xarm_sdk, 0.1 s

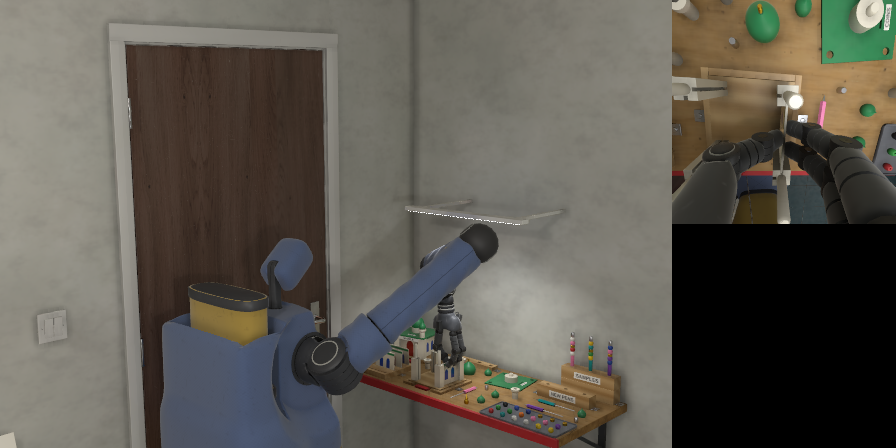R 745 -141 96, 0 -8 -100, -4 -100 8, 0, tips 0 -11 176, 15 10 178, -15 9 178. Base. Camera -1581 -1869 1049, 71 69 -16, 70 -72 -1
arm.set_servo_cartesian([744.8, -141.4, 96.0, 175.4, -0.1, -2.3])
arm.set_gripper_position(0)
arm.move_thumb(0.0, -10.9, 176.0)
arm.move_index(15.2, 9.5, 177.5)
arm.move_middle(-15.2, 8.9, 178.0)
base.move(0.0, 0.0, 0.0)

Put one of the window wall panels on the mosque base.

arm.set_servo_cartesian([745.1, -141.5, 96.1, 175.4, -0.1, -2.3])
arm.move_thumb(0.0, -9.9, 175.4)
arm.move_index(15.2, 9.1, 177.0)
arm.move_middle(-15.2, 7.9, 177.5)
base.move(-0.1, 0.0, 0.0)
